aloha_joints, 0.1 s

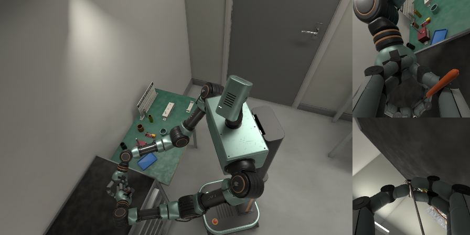R joints 36 -10 56 45 -58 150, 710 29 247, 48 73 -48, -71 0 -71, 2, tips 0 -11 130, 12 8 131, -12 8 131. L joints 42 -4 58 58 -92 -47, 626 -6 307, 1 -88 -48, -55 40 -73, 0, tips 0 5 144, 12 -5 146, -12 -5 146. Torso joints 868. Base. Camera 292 513 1533, -1 -58 -81, -98 18 -12
[0.728, -0.074, 1.011, 1.012, -1.610, -0.820, 0.00, 0.000, 0.005, 0.144, 0.012, -0.005, 0.146, -0.012, -0.005, 0.146, 0.625, -0.183, 0.978, 0.786, -1.006, 2.612, 0.02, 0.000, -0.011, 0.130, 0.012, 0.008, 0.131, -0.012, 0.008, 0.131, 0.868, 0.000, 0.000, 0.000]

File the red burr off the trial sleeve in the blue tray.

[0.739, -0.084, 0.985, 0.917, -1.651, -0.927, 0.00, 0.000, 0.005, 0.144, 0.012, -0.005, 0.146, -0.012, -0.005, 0.146, 0.616, -0.186, 0.945, 0.803, -0.976, 2.576, 0.00, 0.000, -0.004, 0.126, 0.012, 0.001, 0.127, -0.012, 0.004, 0.129, 0.868, 0.000, 0.000, 0.000]
